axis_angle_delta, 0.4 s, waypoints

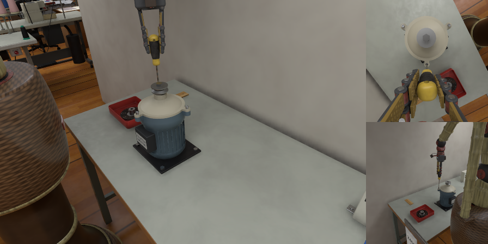R 543 5 367, 0 0 -100, -96 27 0, 31. Base. Camera 278 -806 623, 33 76 -55, 90 -43 -5

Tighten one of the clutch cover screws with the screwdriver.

position: -0.2 0.3 -0.3; rotation: 0.00 0.00 -1.00 52.6; gripper: 0.0
base: 0.0 0.0 0.0
